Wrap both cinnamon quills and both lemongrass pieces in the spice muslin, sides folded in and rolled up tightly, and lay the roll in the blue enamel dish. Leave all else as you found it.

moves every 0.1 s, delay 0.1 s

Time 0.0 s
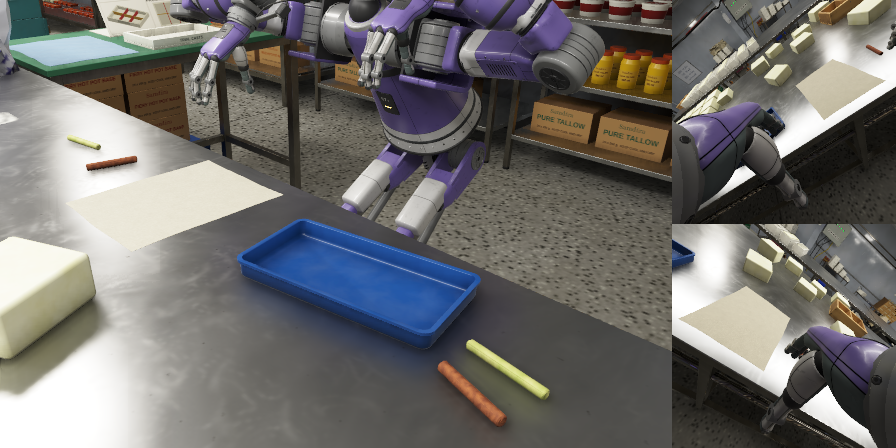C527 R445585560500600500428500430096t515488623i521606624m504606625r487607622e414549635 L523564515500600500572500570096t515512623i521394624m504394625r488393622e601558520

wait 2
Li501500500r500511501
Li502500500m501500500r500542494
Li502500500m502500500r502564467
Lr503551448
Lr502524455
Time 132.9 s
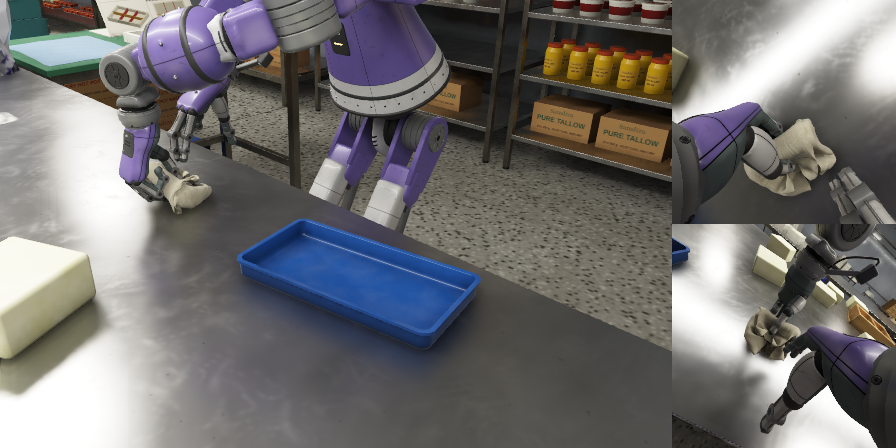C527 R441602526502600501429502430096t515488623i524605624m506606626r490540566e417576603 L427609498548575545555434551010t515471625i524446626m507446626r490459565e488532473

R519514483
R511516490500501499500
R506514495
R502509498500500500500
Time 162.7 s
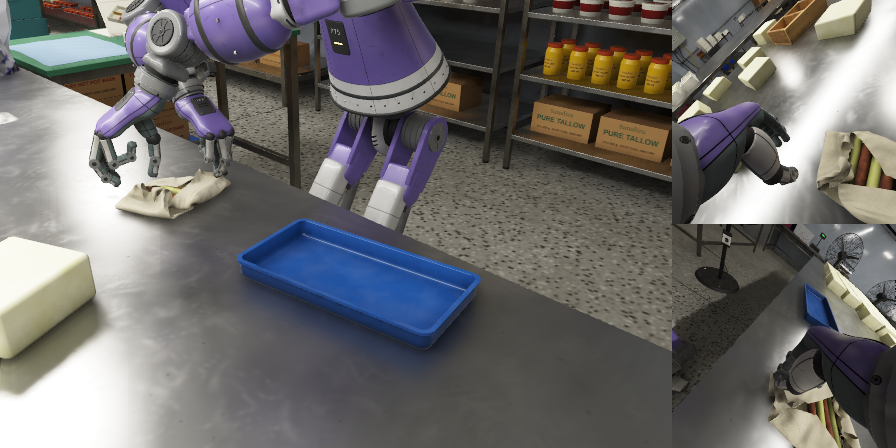C527 R446608516501600499569499427000t516540625i523548625m508547625r490543555e399555600 L421593475506600503596493529040t515480624i524425625m506425625r490459566e510518461

L497510526500532503500m500499500e497500501
L498509525500531504500e495501502
L499511526500530504500
L498509522500527503500
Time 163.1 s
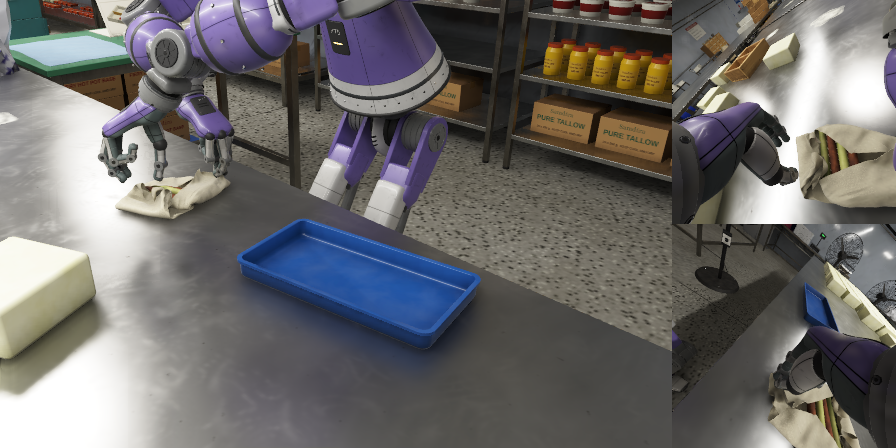C527 R446608516501600499569499427000t516540625i523548625m508547625r490543555e399555600 L420598486502600501599498484042t515482624i524425625m506425625r490459566e508519461

L499507517500521502500
L499505512500515502500
L500503506500508501500
hold
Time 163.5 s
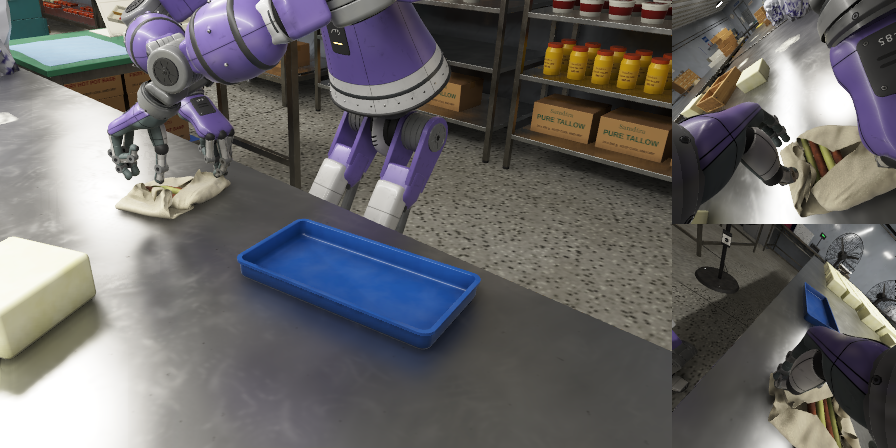C527 R446608516501600499569499427000t516540625i523548625m508547625r490543555e399555600 L419600492499600501591501458042t515482624i524425625m506425625r490459566e506521462

hold
hold
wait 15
L500502500t500502500i500497500m500498500
L500505500
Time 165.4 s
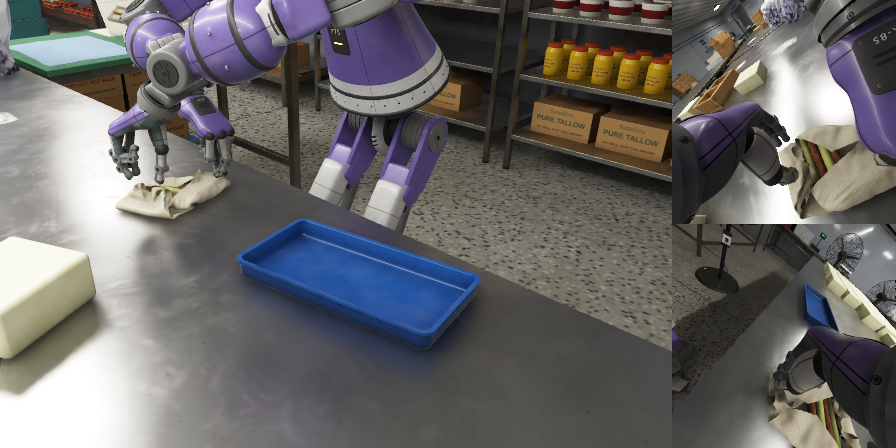C527 R446608516501600499569499427000t516540625i523548625m508547625r490543555e399555600 L419601493499600500591501458042t515482624i524425625m506425625r490459566e506522462

L501510499i500498500
L501514499
L501516499
L501514499
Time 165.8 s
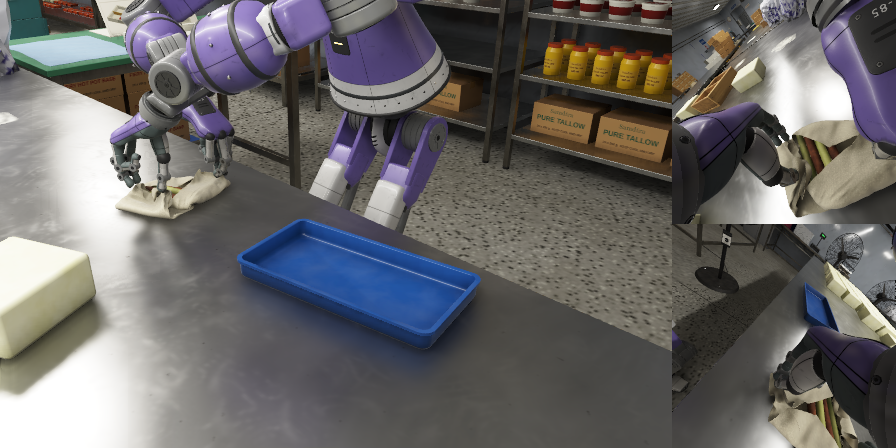C527 R446608516501600499569499427000t516540625i523548625m508547625r490543555e399555600 L420605492499600501591501458046t515484624i524423625m506423625r490459566e506524463

L501511499e497503501
L500508500
hold
L500501500
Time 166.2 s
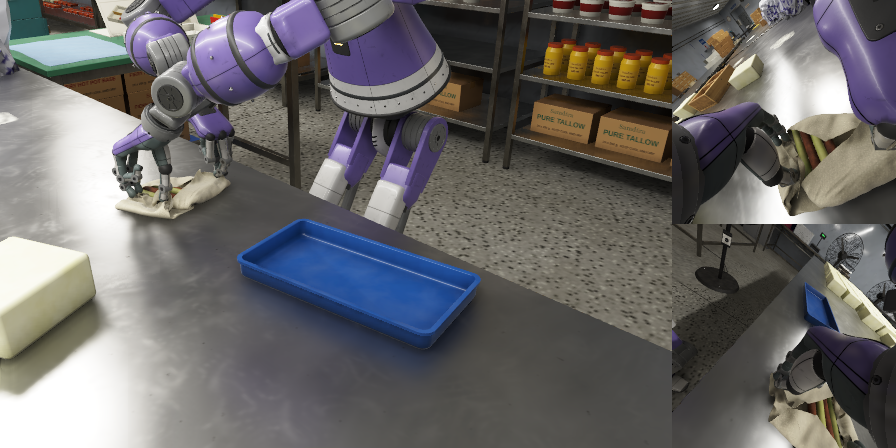C527 R446608516501600499569499427000t516540625i523548625m508547625r490543555e399555600 L420609492499600501591501458046t515484624i524423625m506423625r490459566e505526463

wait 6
Lt500497500i500502500m500502500
Lt500494500i500505500m500505500
Li500505500
Lt500495500i500505500m500505500
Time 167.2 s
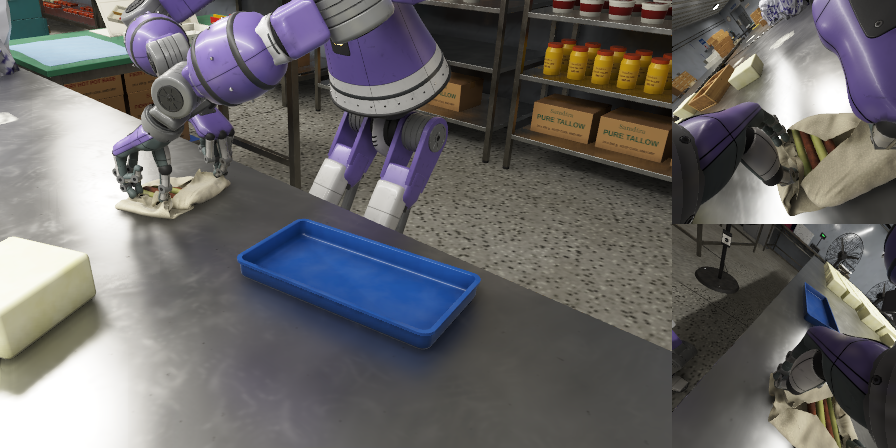C527 R446608516501600499569499427000t516540625i523548625m508547625r490543555e399555600 L420609492499600500591501458039t515480624i524426625m506426625r490459566e505526463

Lt500496500i500505500m500505500
Lt500496500i500505500m500505500
Lt500496500i500505500m500505500
Lt500496500i500505500m500505500
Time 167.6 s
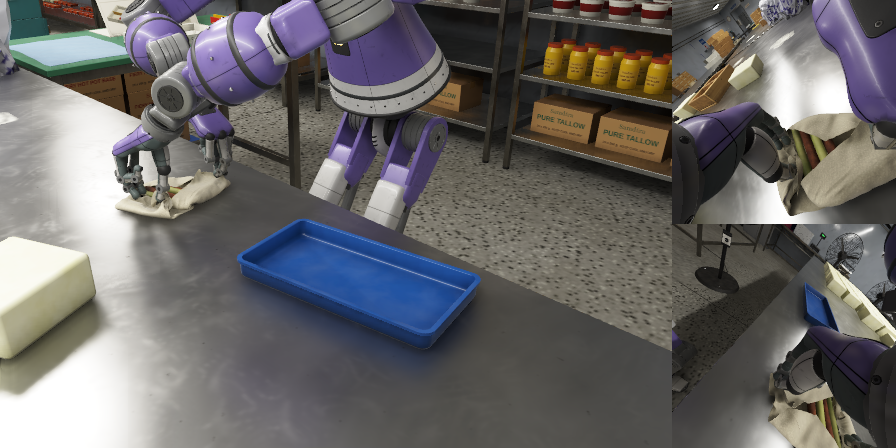C527 R446608516501600499569499427000t516540625i523548625m508547625r490543555e399555600 L420609492499600500591501458028t515475624i524432625m506432625r490459566e505526463

Lt500496500i500505500m500505500
Lt500495500i500505500m500505500
Lt500495500i500505500m500505500
Lt500495500i500506500m500505500
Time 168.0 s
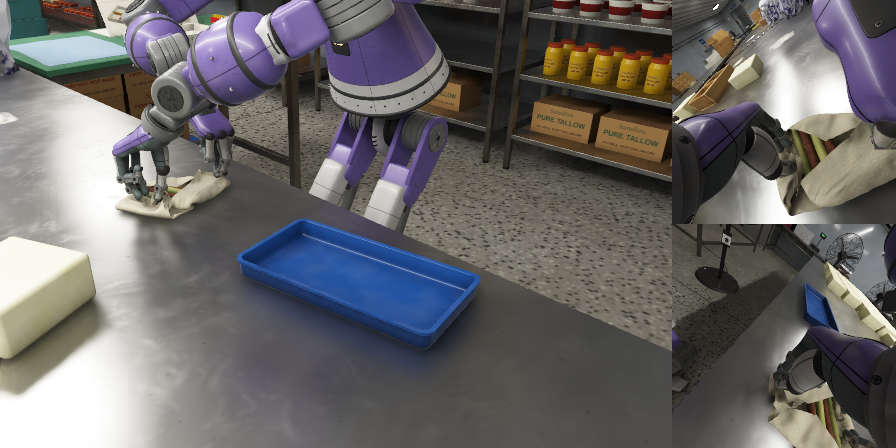C527 R446608516501600499569499427000t516540625i523548625m508547625r490543555e399555600 L420609492499600500591501458017t515470624i524438626m506438625r490459566e505526463

Lt500495500i500506500m500505500
Lt500495500i500506500m500505500
Lt500495500i500506500m500505500
Lt500495500i500506500m500506500
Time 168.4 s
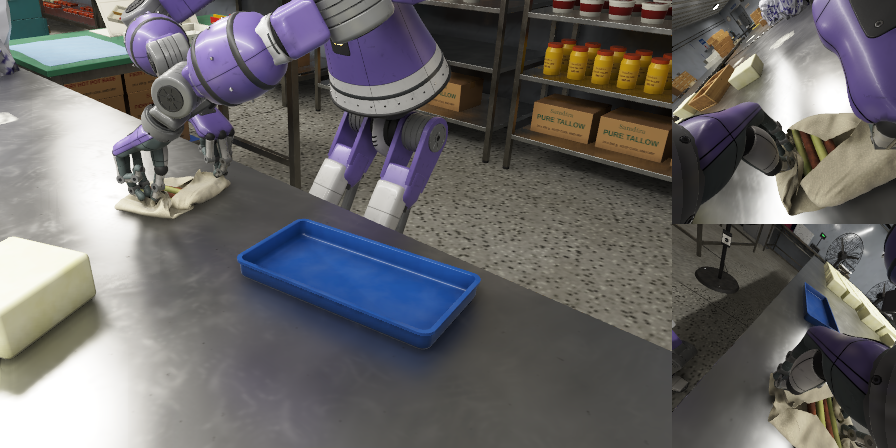C527 R446608516501600499569499427000t516540625i523548625m508547625r490543555e399555600 L420609492499600500591501458006t515465625i524444626m506443626r490459566e505526463

Lt500495500i500506499m500506500
Lt500495500i500506499m500506500
Lt500494500m500505500
Lt500493499
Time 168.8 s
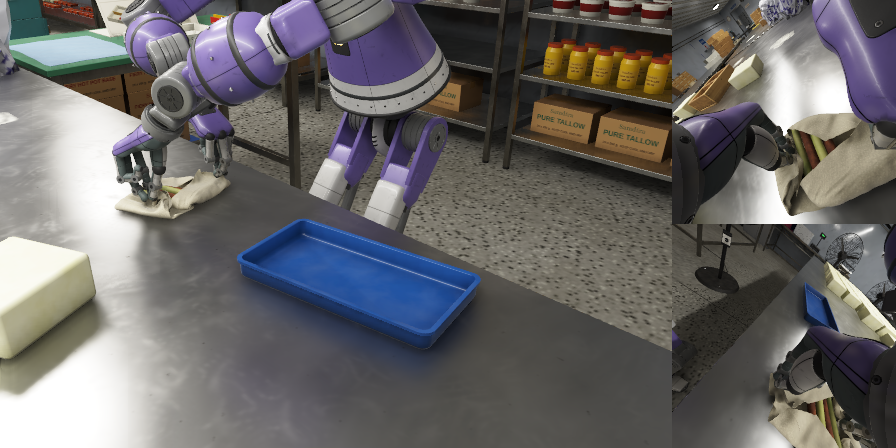C527 R446608516501600499569499427000t516540625i523548625m508547625r490543555e399555600 L420609492499600500591501458000t515460625i524451625m507450626r490459566e505526463

Lt500493499
Lt501490496i498504498m499506496
Lt502483493i497507497m499509495r500500497
Lt502478490i496509496m498511493
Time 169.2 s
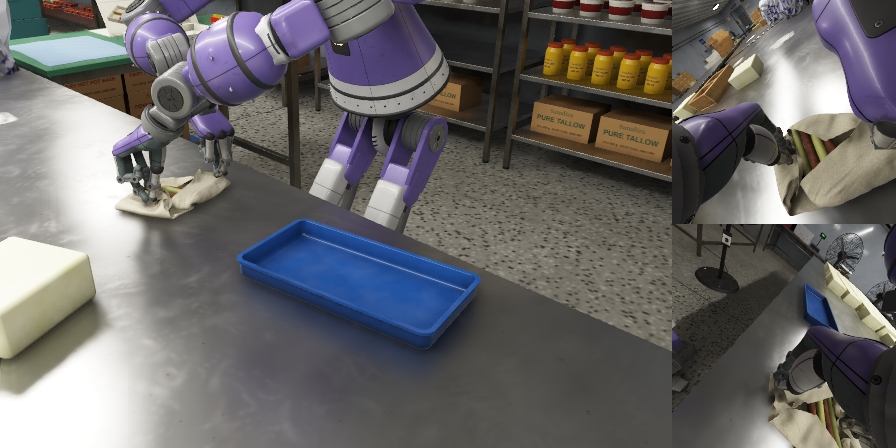C527 R446608516501600499569499427000t516540625i523548625m508547625r490543555e399555600 L420609492499600500591501458000t515459626i524453625m507451627r490459566e505526463

Lr500500497
Lr500500497
Lm497510495
Lr500500497
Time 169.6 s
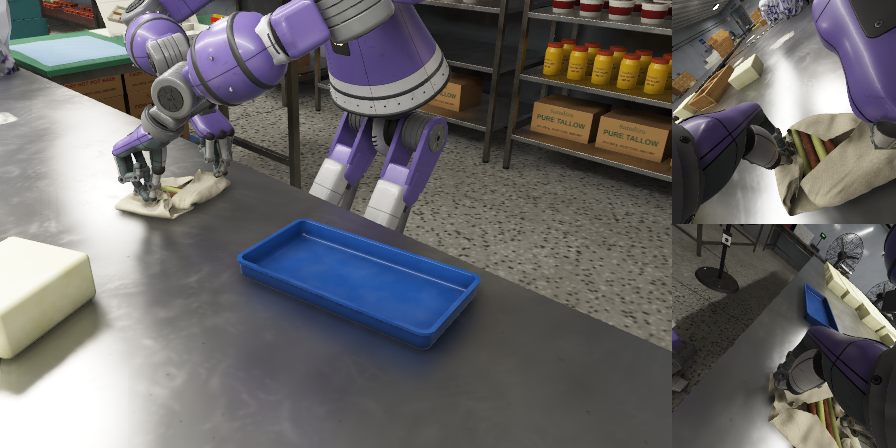C527 R446608516501600499569499427000t516540625i523548625m508547625r490543555e399555600 L420609492499600500591501458000t514459625i522454624m508452625r490459561e505526463

Lr500499497
Li498508496
Lr500499498
Lr500499498
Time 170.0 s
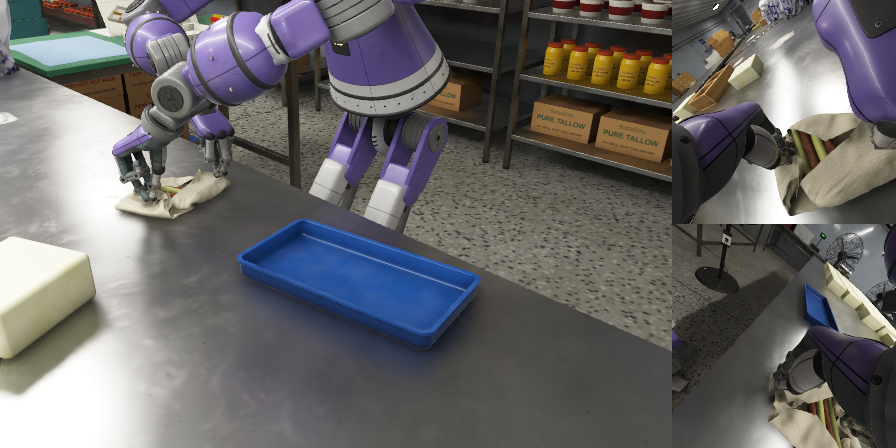C527 R446608516501600499569499427000t516540625i523548625m508547625r490543555e399555600 L420609492499600500591501458000t514460625i522454624m508453626r490458558e505526463

hold
Lr500499499
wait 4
L499497500
L498492498
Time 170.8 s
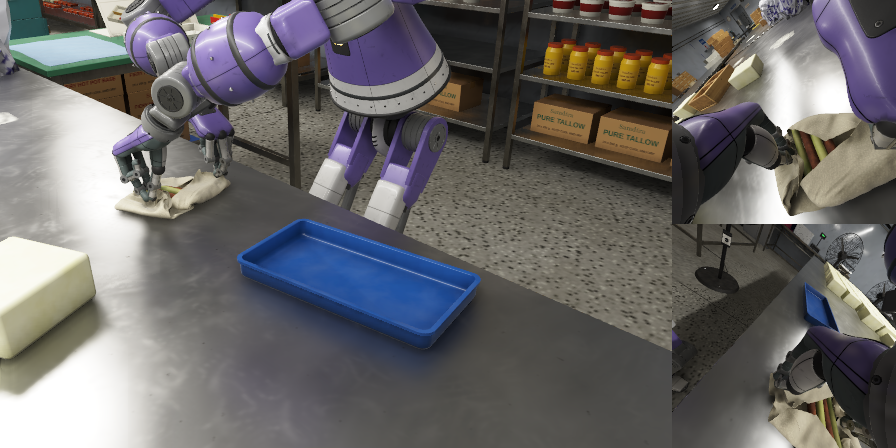C527 R446608516501600499569499427000t516540625i523548625m508547625r490543555e399555600 L420609492499600500591501458000t515459625i522453625m508452626r490457556e504526463

L496487495500501500500
L495484492500503500500m497510494
L492485489500506500500
L490487486499508499500
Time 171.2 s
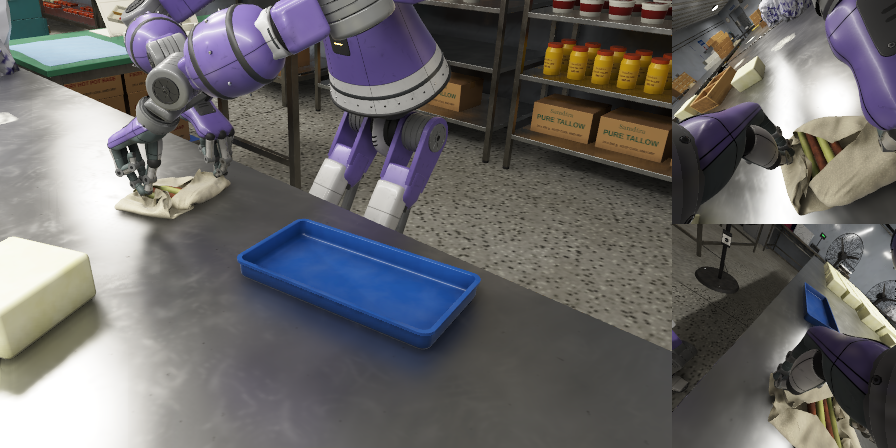C527 R446608516501600499569499427000t516540625i523548625m508547625r490543555e399555600 L418604490499600500589501455000t515459625i522453625m508453626r490457556e505525463

L491492489500507499500t501496499i501499500m498498499
L493494492500505500500i501498501r500501504
L497498496500503500500t501495499i501499500r500502506
L499499498t501492497i499502499m499503498r500501503
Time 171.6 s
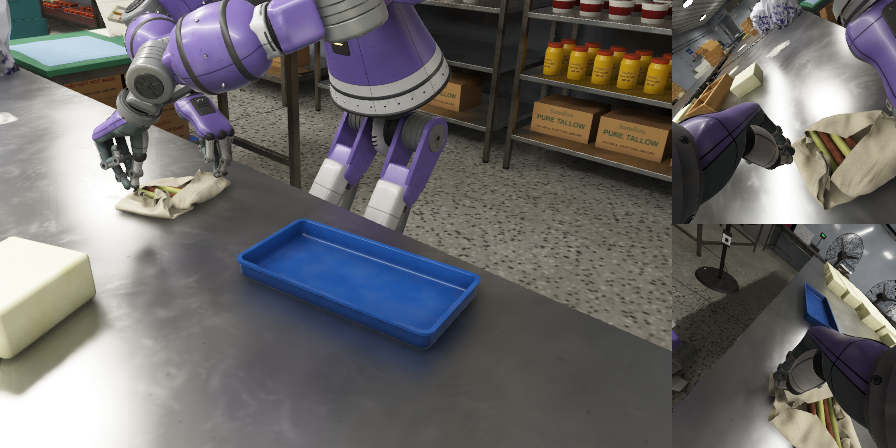C527 R446608516501600499569499427000t516540625i523548625m508547625r490543555e399555600 L415601486500600500585500448000t515459625i523451625m507450626r490457557e503527464

Lt500496499i500501499m500501499r500500501
Lt500496499m500502499r500500501
Lt501495499
Li499502500
hold
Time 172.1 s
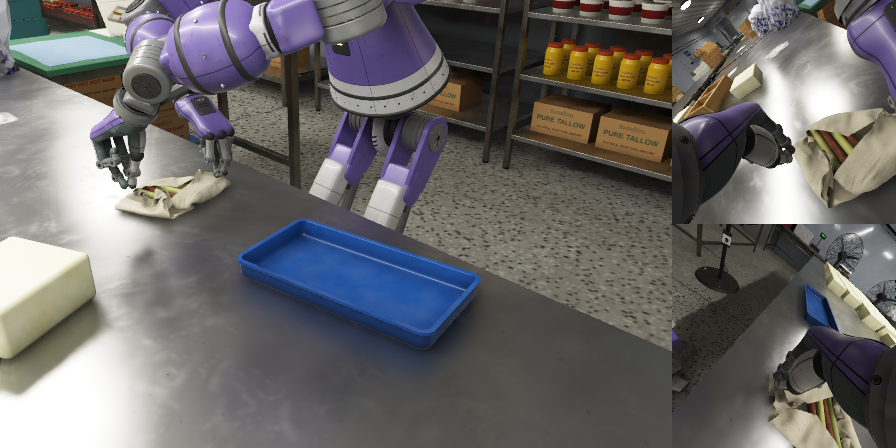C527 R446608516501600499569499427000t516540625i523548625m508547625r490543555e399555600 L415600485500600500585500447000t515457625i524449625m506449626r490459562e503527464

Lt500497499i499502499m500502499
Lt500498499r500501501
Li500501499m500501499r500501502
hold
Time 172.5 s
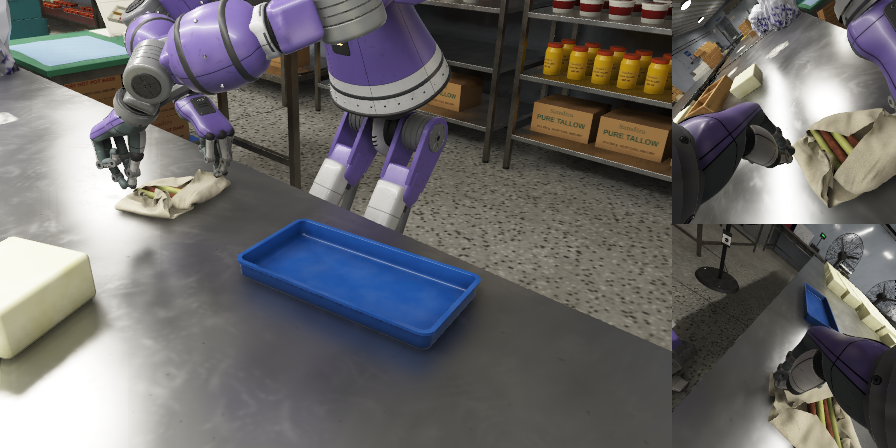C527 R446608516501600499569499427000t516540625i523548625m508547625r490543555e399555600 L415600485500600500585500447000t514458625i523451625m506449626r490459562e503527464

Lt501496499
Lt501495499i500499500m500501500r500500501
Lt501496499
Li500498500
Lt501497498
Li501498500
hold
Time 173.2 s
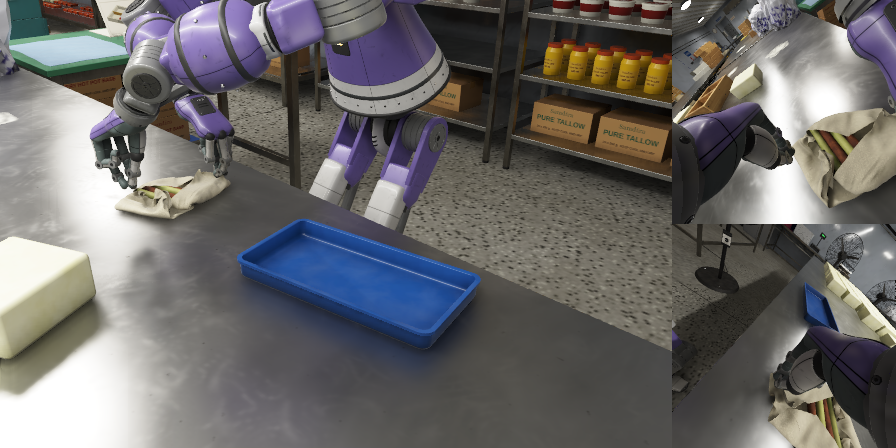C527 R446608516501600499569499427000t516540625i523548625m508547625r490543555e399555600 L415600485500600500585500447000t514459625i523452625m506449626r490460564e503527464

Lt501495499i501499500m500502499
Lr500500499
Lr500499498
Lt500497499i500498501m500501500r500500499
hold
Lr500500501
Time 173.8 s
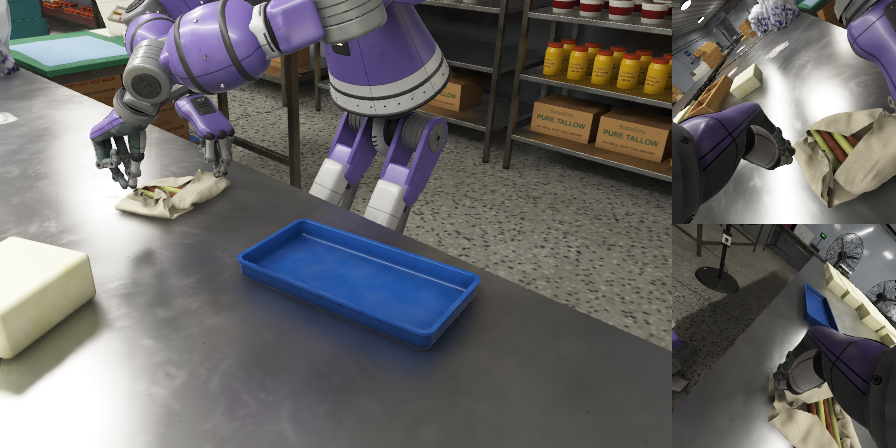C527 R446608516501600499569499427000t516540625i523548625m508547625r490543555e399555600 L415600485500600500585500447000t514459625i524451625m506450626r490460563e503527464

Lt500496499m500501499r500500501
hold
Li501499500
L500500500500498500500t500500499i501494502m500498500
L501500501501494499500t500511501i501487502m500488501r500500501
L503500502502489498500t500518500i501478501m501480501r500500502
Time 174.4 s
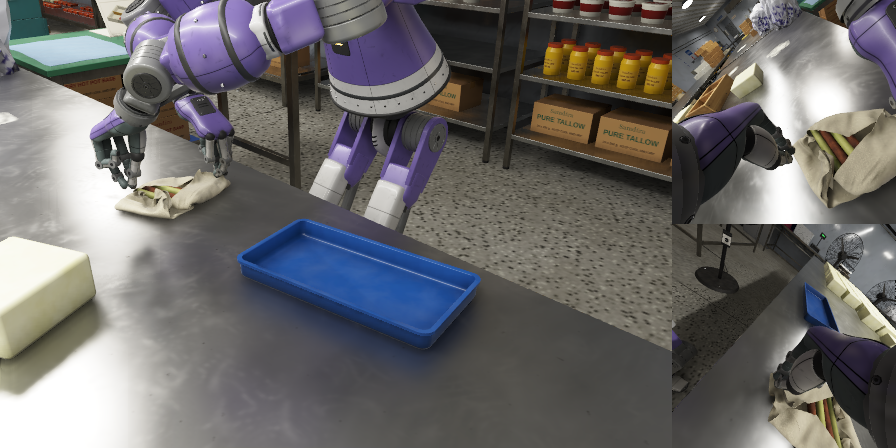C527 R446608516501600499569499427000t516540625i523548625m508547625r490543555e399555600 L415600485500600501587500450000t515460624i524446627m507446626r490460564e503527464

L505501503503483497500t500523500i501479500m500478500e501484497
L506501503503479496500i499485498
L506501504504476496500i499491498m499493499
L506501505504475495500
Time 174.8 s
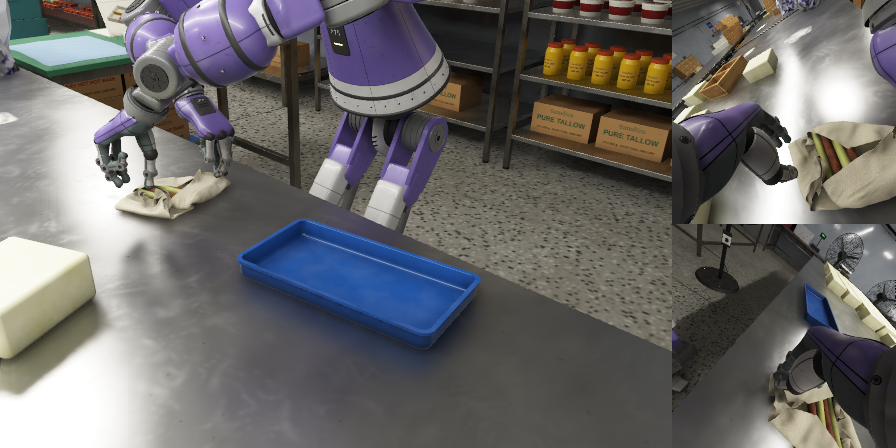C527 R446608516501600499569499427000t516540625i523548625m508547625r490543555e399555600 L417601487504600505597497475042t514482624i524425626m507425626r490460566e503519463

L506501505505475495500
L506501505505475495500
L507501504504474495500t501500500
L507501504504474496500
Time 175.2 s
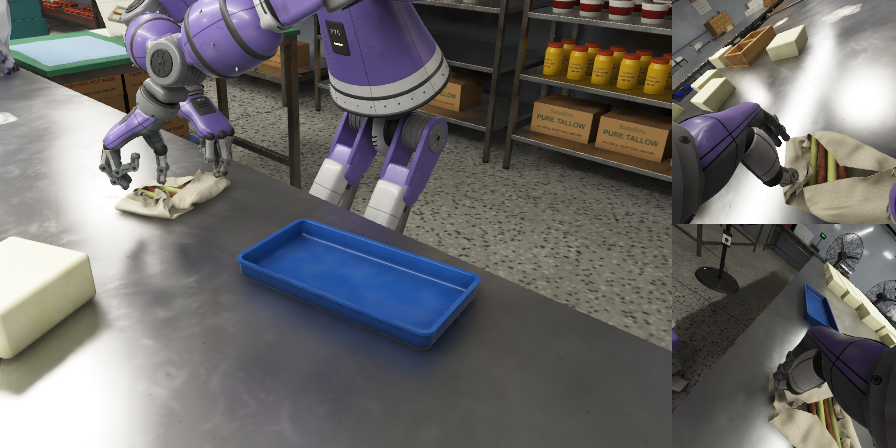C527 R446608516501600499569499427000t516540625i523548625m508547625r490543555e399555600 L420601489508599513600492505044t514483624i524424625m506424625r490460566e503517463

L506501504504475496500e502505500
L506501504504476495500e499504501
L506501504504476495500e498504501
L505502504504481496500e500504500
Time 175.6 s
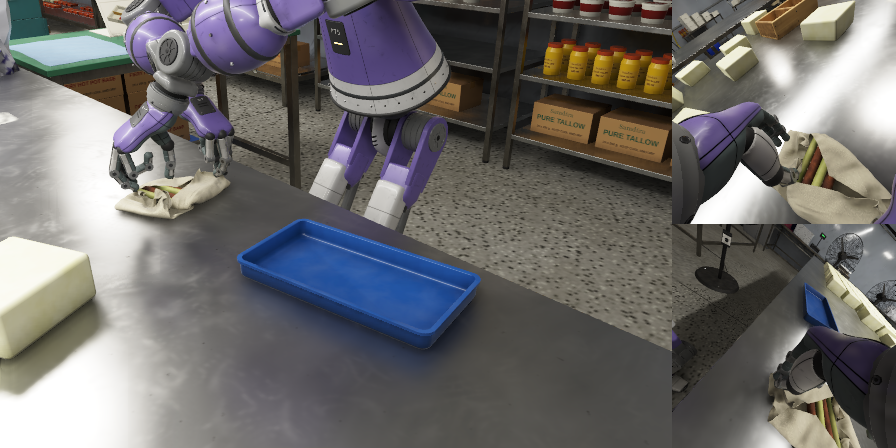C527 R446608516501600499569499427000t516540625i523548625m508547625r490543555e399555600 L422601491508597521591484538044t515483624i524423625m506424625r490460566e504518463

L504501503503486498500e499503501
L502500501501492499500
hold
hold
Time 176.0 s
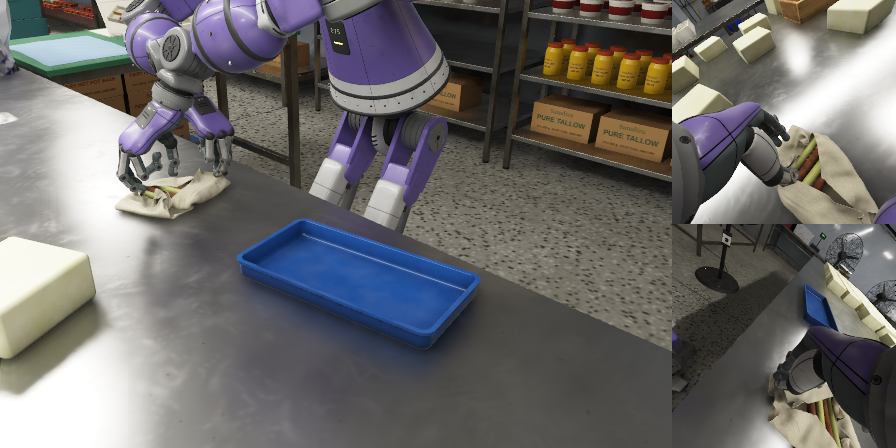C527 R446608516501600499569499427000t516540625i523548625m508547625r490543555e399555600 L424602492507597525582480554044t515483624i524423625m506424625r490460566e504520463

hold
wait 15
L500504500
L500508500
L500514501
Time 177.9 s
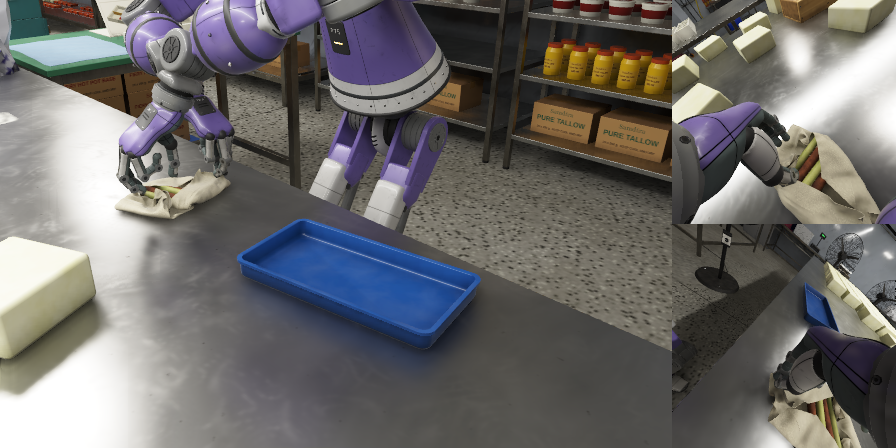C527 R446608516501600499569499427000t516540625i523548625m508547625r490543555e399555600 L424603492507597525582480554044t515483624i524423625m506424625r490460566e503521463

L500517500
L500516501
L500511500
hold
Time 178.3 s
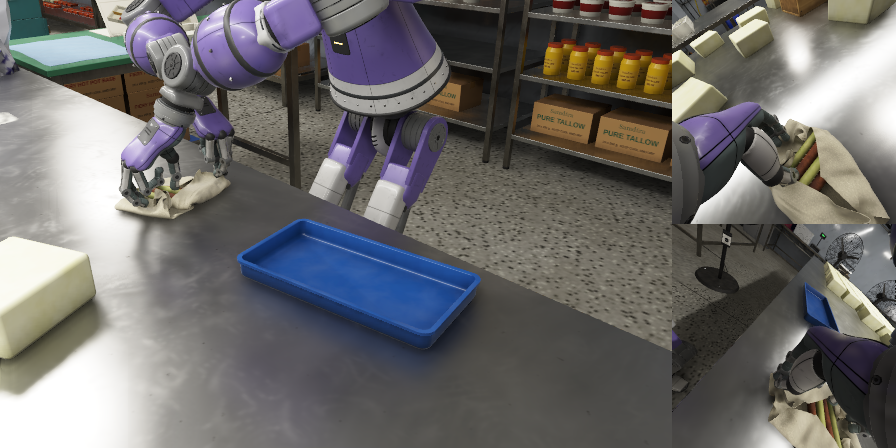C527 R446608516501600499569499427000t516540625i523548625m508547625r490543555e399555600 L424609492507597525582480553044t515483624i524423625m506424625r490460566e503524464

L500502500
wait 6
L499500499t500496500i500504500m500504500
L499500498t500495500i500505500m500505500
L498500498i500505500m500505500
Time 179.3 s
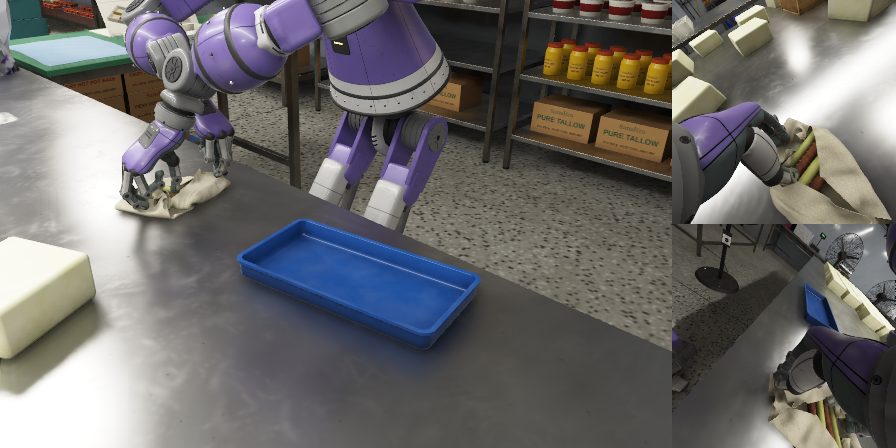C527 R446608516501600499569499427000t516540625i523548625m508547625r490543555e399555600 L424610492507597525582480554043t515482624i524424625m506425625r490460566e503525464

L498500498t500496500i500505500m500505500
L498500498t500496500i500505500m500505500
L498500498i500505500m500505500
L498500499t500496500i500505500m500505500
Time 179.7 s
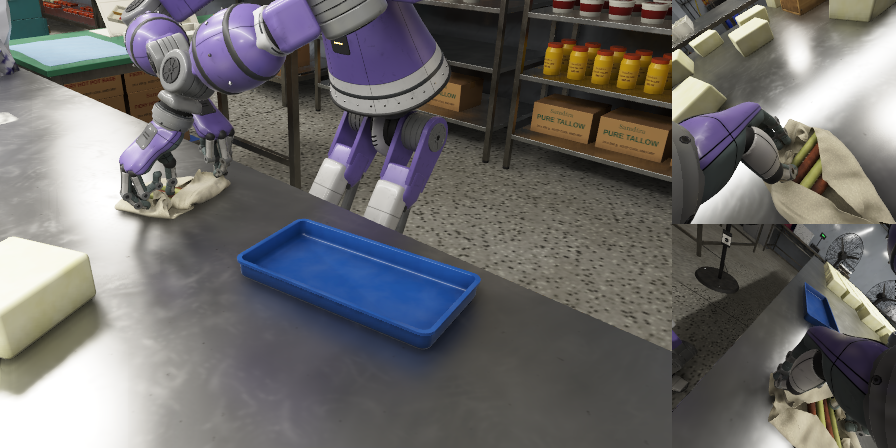C527 R446608516501600499569499427000t516540625i523548625m508547625r490543555e399555600 L423610491507597525582480554031t515477624i524431626m506432625r490460566e502525464

L498500499t500496500i500505500m500505500
L498500498t500496500i500506500m500505500
L498501498t499496500i500506500m500505500
L499502498t499495500i500506500m500505500
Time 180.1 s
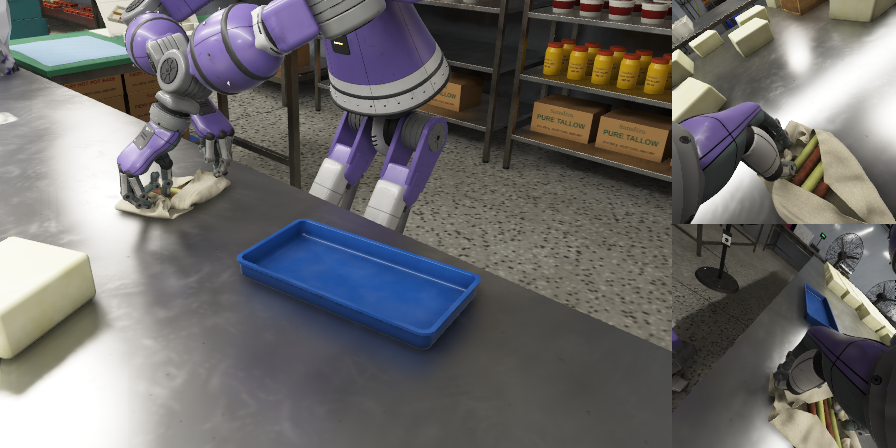C527 R446608516501600499569499427000t516540625i523548625m508547625r490543555e399555600 L422610490507597525582480553020t516473624i524437626m506438625r490460566e502525464

Lt500495500i500506500m500505500
L500502500t500495500i500506500m500505500
Lt500495500i500506500m500505500
L500502500t500495500i500506500m500505500
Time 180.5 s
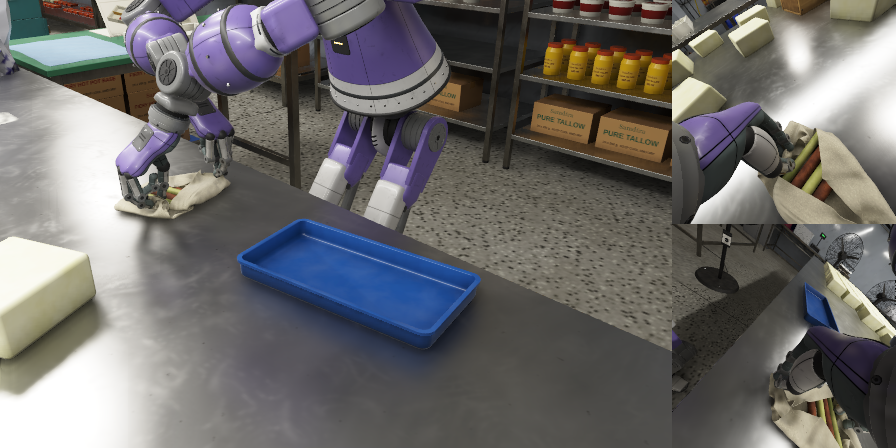C527 R446608516501600499569499427000t516540625i523548625m508547625r490543555e399555600 L422610490507597525582480553008t515468625i524445626m506444626r490460566e502525465

Lt500495500i500507499m500505500
Lt500495500m500506500
Lt500495500m500505500
Lt500494499m500504499
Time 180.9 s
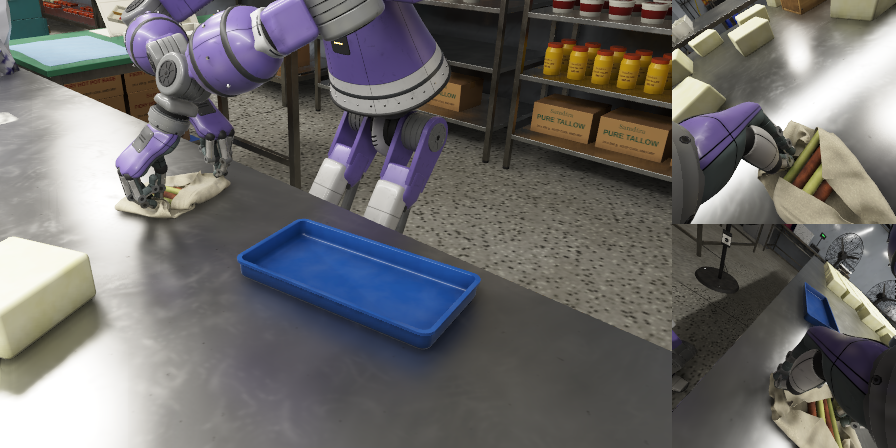C527 R446608516501600499569499427000t516540625i523548625m508547625r490543555e399555600 L422611490507597525582480554000t515463625i524451625m506449626r490460566e501526465

Lt500492499
Lt500493498i499501500m500505498
Lt501486495i498504498m499509495r500500498
Lt502479491i496509496m498512493r500500497
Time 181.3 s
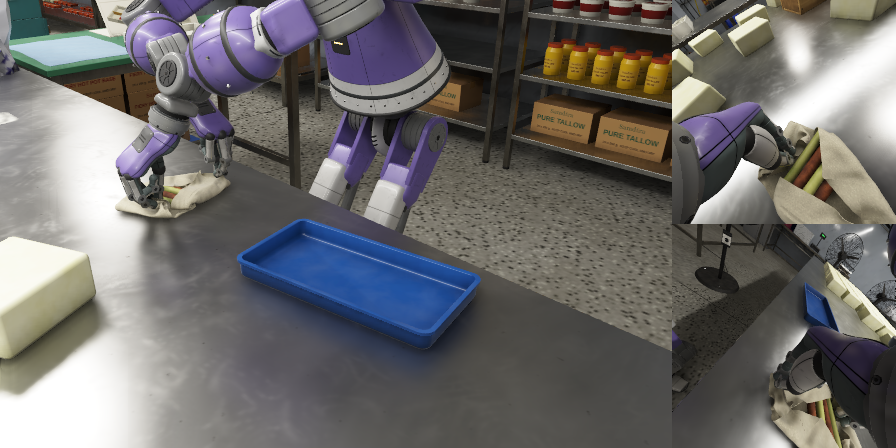C527 R446608516501600499569499427000t516540625i523548625m508547625r490543555e399555600 L422611490507597525582480553000t515462626i525451625m507449627r490460566e501526465

Lt502476491i497509496m498513493
Lr500500497
Lr500500497
Li498504498m503511494
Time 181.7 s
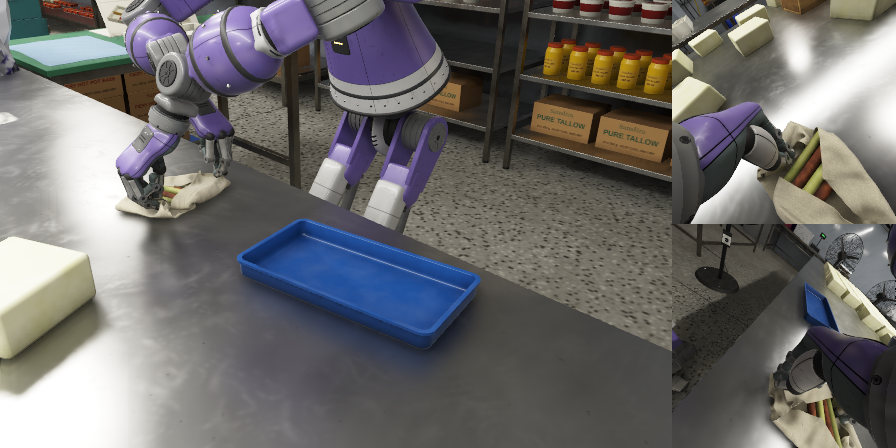C527 R446608516501600499569499427000t516540625i523548625m508547625r490543555e399555600 L422611490507597525582480553000t514460625i523457623m502451626r490459562e501526465

Lr500500497
hold
Lr500499497
hold
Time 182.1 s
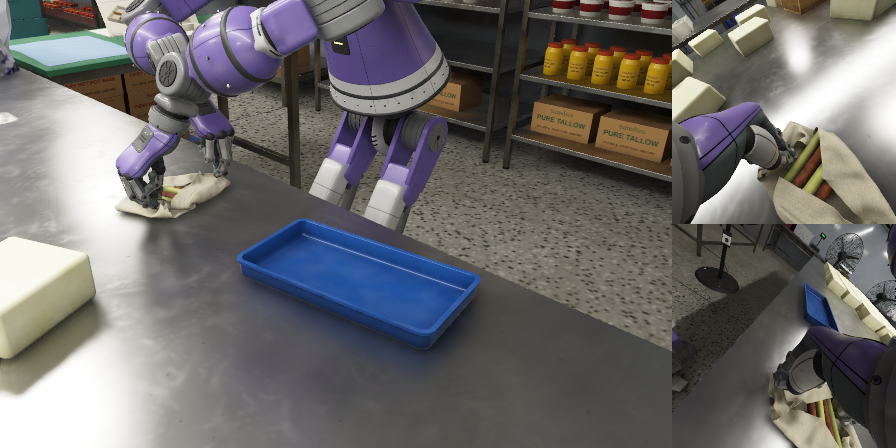C527 R446608516501600499569499427000t516540625i523548625m508547625r490543555e399555600 L422611490507597525582480553000t515460625i523455624m506450627r490459559e501526465

L500497499r500499498
L499493498r500499499
L497487496499500500500r500499499e500489498
L494483493497499501500r500499499e498487499
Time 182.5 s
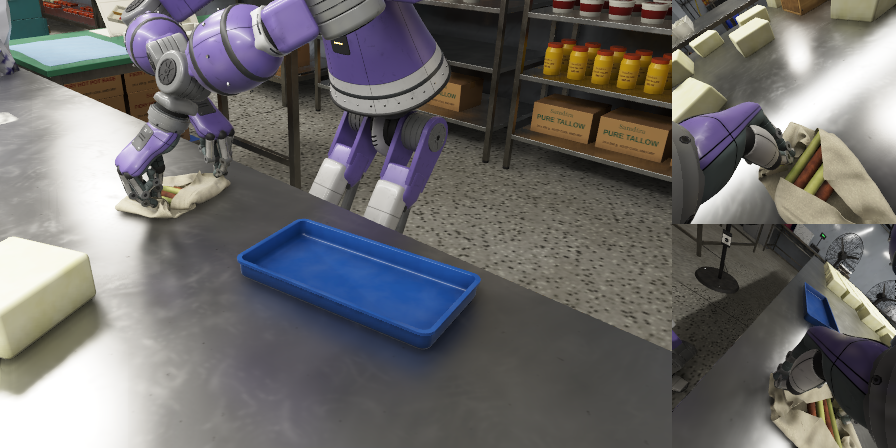C527 R446608516501600499569499427000t516540625i523548625m508547625r490543555e399555600 L422610489507597525582480554000t516460625i523455624m506450627r490458557e502525464

L491483490492498503500e496489500
L488486487487497505500
L486492486484497506500
L485496487484496507500
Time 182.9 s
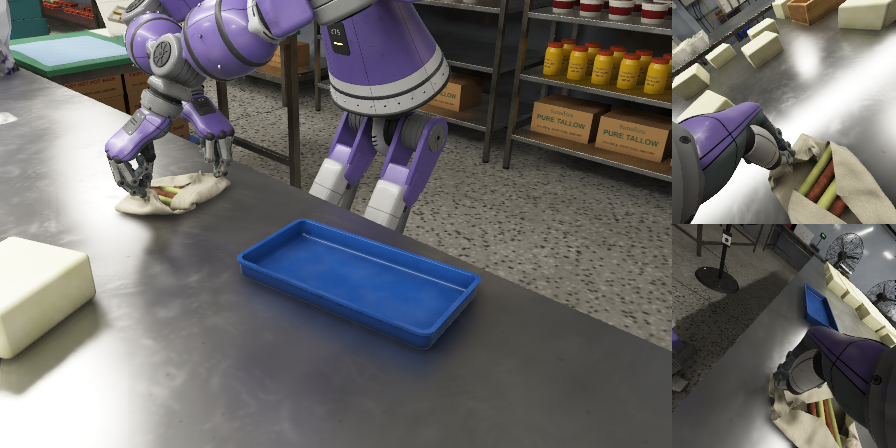C527 R446608516501600500569499427000t516540625i523548625m508547625r490543555e399555600 L417603484502599512581491558000t516460625i523455624m506450627r490457556e499521465

L488500489487497506500
L492502492491497504500
L495502496495499502500
L498501499
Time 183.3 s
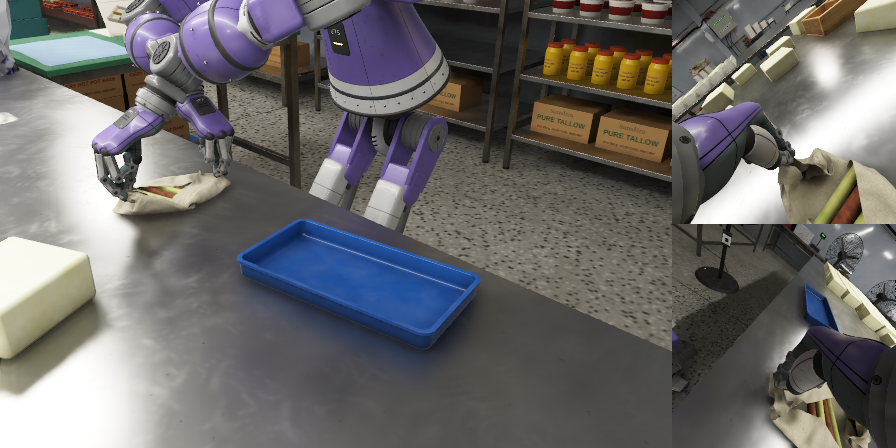C527 R446608516501600499569499427000t516540625i523548625m508547625r490543555e399555600 L413603480495600497579506561000t516460625i523455624m506450627r490457556e497523466

hold
hold
L499500499500500501500
L498501498499500502500
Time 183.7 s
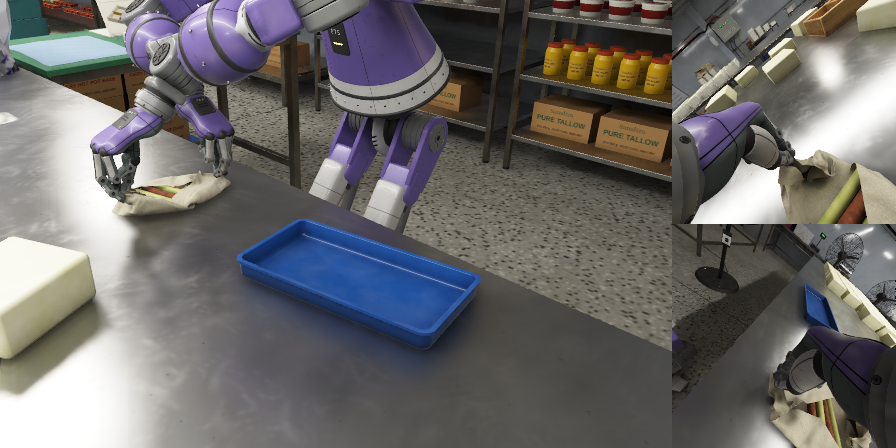C527 R446608516501600499569499427000t516540625i523548625m508547625r490543555e399555600 L412603479494600495579508561000t516460625i523455624m506450627r490457556e496524467

L497502497498500502500
L497502496498500502500
L496501496498500503500
L496501496498500503500
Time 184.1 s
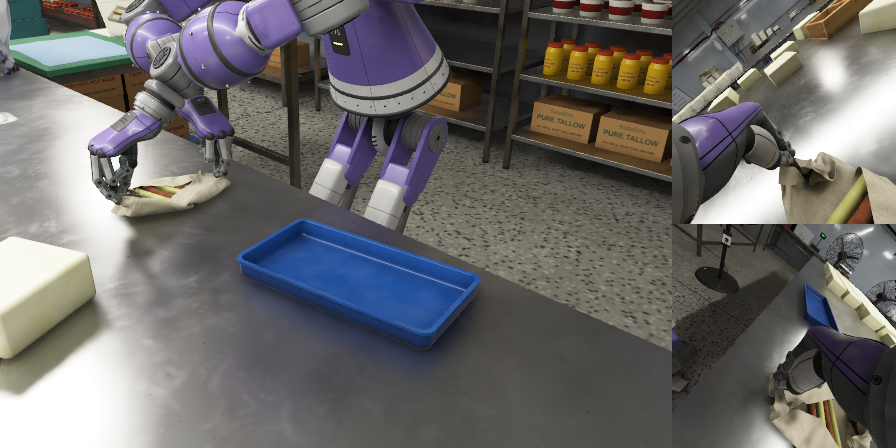C527 R446608516501600499569499427000t516540625i523548625m508547625r490543555e399555600 L411603478491599493579511561000t516460625i523455624m506450627r490457556e496525467

L496501497498500503500e498500501
L496501497498500502500
L496501496498500502500
L496502496498500502500
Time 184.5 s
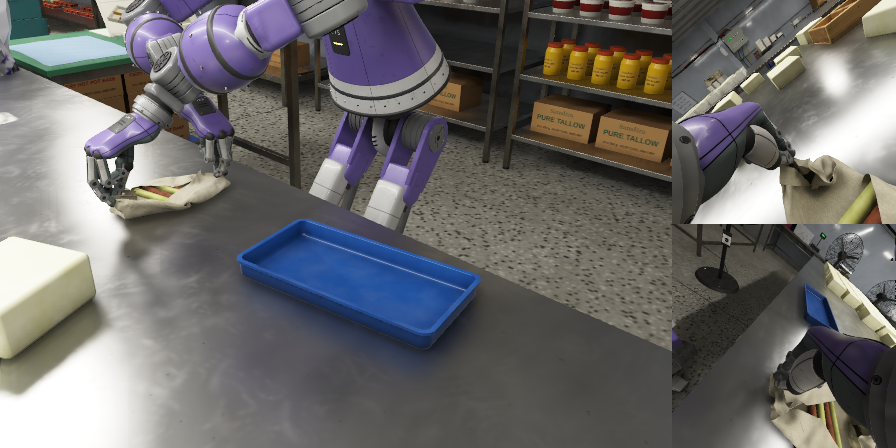C527 R446608516501600499569499427000t516540625i523548625m508547625r490543555e399555600 L409604476487599490578516561000t516460625i523455624m506450627r490457556e496526467

L496501496498500503500
L496501497498500503500
L496501496498500503500
L496502496498500503500
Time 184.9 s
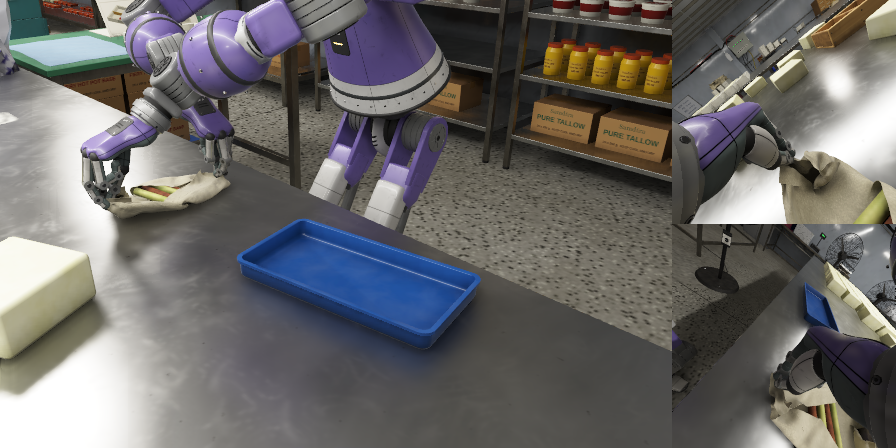C527 R446608516501600499569499427000t516540625i523548625m508547625r490543555e399555600 L407604475484598487577521560000t516460625i523455624m506450627r490457556e496527467

L496501496498500503500
L496501497498500502500
L496501497498500502500
L496502496498500503500
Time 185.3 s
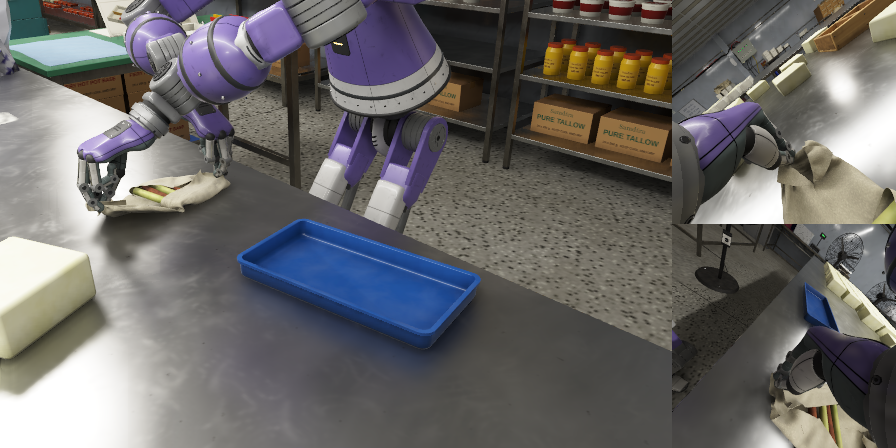C527 R446608516501600499569499427000t516540625i523548625m508547625r490543555e399555600 L406605473480597485577525559000t516460625i523455624m506450627r490457556e496529468

L497502496498499503500
L497501496498499503500
L496501496498500503500
L496502496498500502500
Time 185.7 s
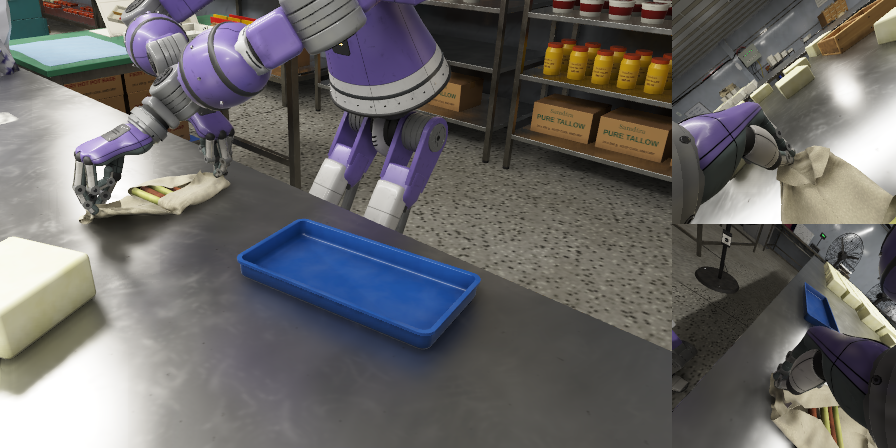C527 R446608516501600499569499427000t516540625i523548625m508547625r490543555e399555600 L404605471476595482575530559000t516460625i523455624m506450627r490457556e496531468

L496502496498500502500
L496501496498500503500
L496501497498500503500
L497501498
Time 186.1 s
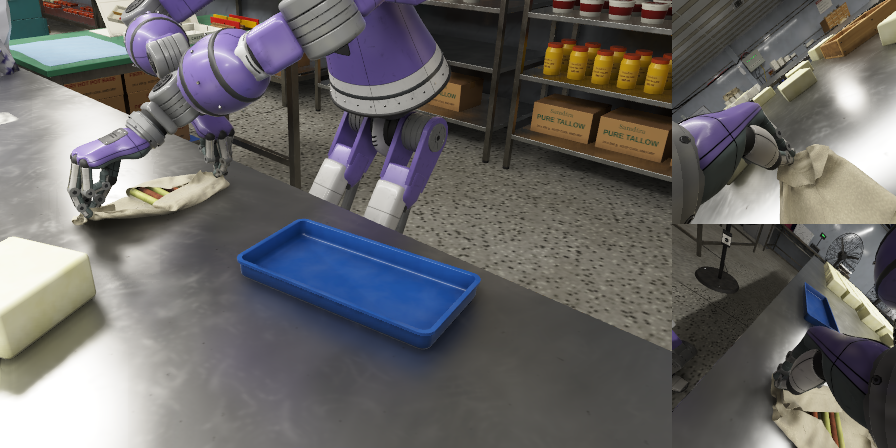C527 R446608516501600499569499427000t516540625i523548625m508547625r490543555e399555600 L402606470473594479574534558000t516460625i523455624m506450627r490457556e495533469

hold
hold
hold
R500499500 L501498500502501499500
L501496500505503497500e501488496
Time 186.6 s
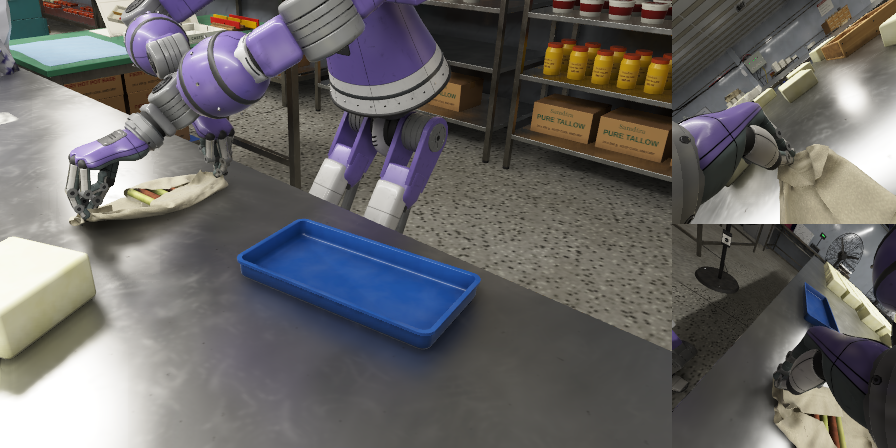C527 R446608516501600499569499427000t516540625i523548625m508547625r490543555e399555600 L402606469472594479574535558000t516460625i523455624m506450627r490457556e495533469

R499498500 L502491500508505494500
R499497500 L502488501511506492500
R498496499 L503486502514507491500
R499496499 L503486503516508490500
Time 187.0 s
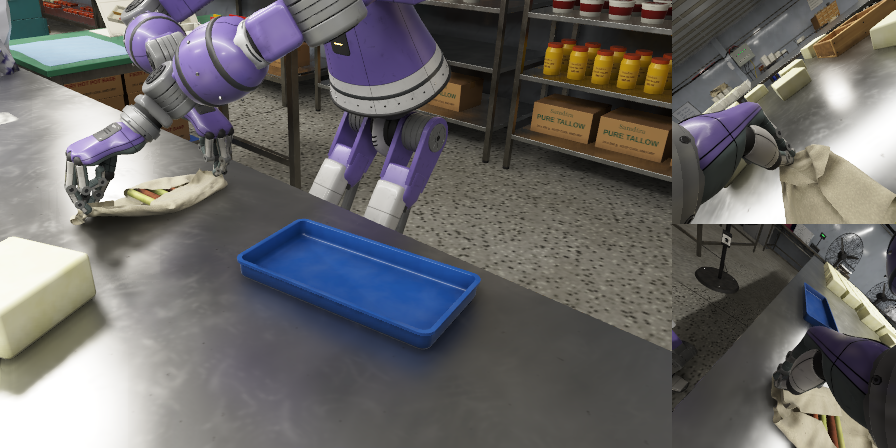C527 R446608516501600499569499427000t516540625i523548625m508547625r490543555e398555600 L403603470478597490579524557000t516460625i523455624m506450627r490457556e496527467

R499496499 L503486503515508490500
R499495499499501501500 L503486503515507490500e493469502
R498495499498501503500 L504488504514506490500e491474504
R498495499497500504500 L504487505513505489500
